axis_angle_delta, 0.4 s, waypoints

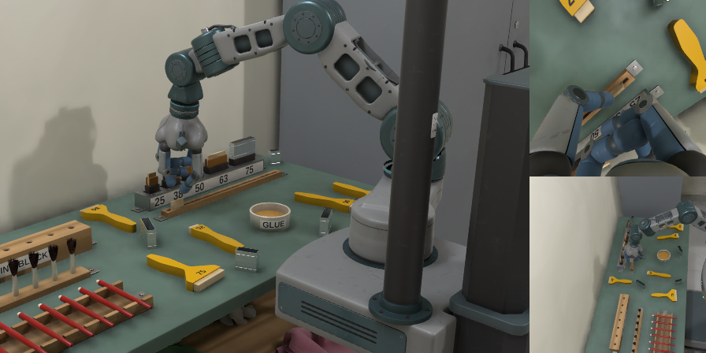R 610 -27 70, 16 -2 -99, 99 2 16, 19, tips 0 -20 157, -15 0 128, 0 18 157, 23 0 97. Base. Camera -534 1012 615, 62 -72 -33, -75 -66 2

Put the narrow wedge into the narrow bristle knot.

position: -0.2 0.3 -3.3; rotation: 0.50 0.86 0.13 1.8; thumb: 0.0 -0.1 0.0; index: -0.3 0.0 -0.3; middle: 0.0 0.0 0.0; ring: 0.1 0.0 0.2
base: 0.0 0.0 0.0
